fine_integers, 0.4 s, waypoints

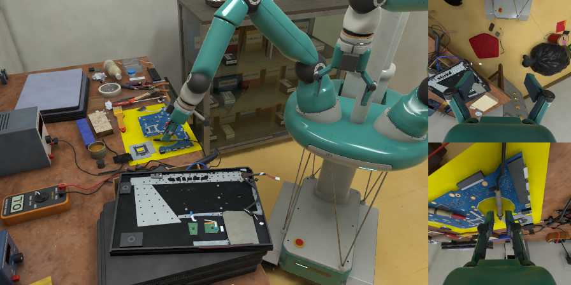R 401 -589 793, 18 -45 -87, 92 38 -1, 23. L 432 -76 1075, 0 0 -100, 0 100 0, 96. Camera 1176 -70 1465, -73 -32 -61, -41 91 1
40055,-58902,79285,14937,22413,-3955,2253,43225,-7614,107505,-9,-31415,38,9600

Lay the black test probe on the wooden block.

40025,-58903,78295,14874,22255,-3999,2254,43231,-7622,107499,-9,-31418,37,9600
